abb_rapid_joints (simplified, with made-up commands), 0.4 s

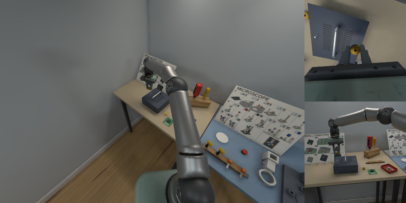R joints 3 63 34 45 -30 78 -132, 735 110 161, 0 0 -100, 46 89 0, 25. Torso joints 588. Head -5 46. Camera 13 143 740, 69 -6 -72, -8 -100 0
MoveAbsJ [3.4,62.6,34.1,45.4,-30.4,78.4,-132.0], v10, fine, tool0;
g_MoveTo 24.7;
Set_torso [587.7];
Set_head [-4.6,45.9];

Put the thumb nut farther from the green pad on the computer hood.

MoveAbsJ [2.4,67.9,36.5,35.8,-33.6,82.6,-156.8], v100, fine, tool0;
g_MoveTo 0.3;
Set_head [-4.7,45.9];
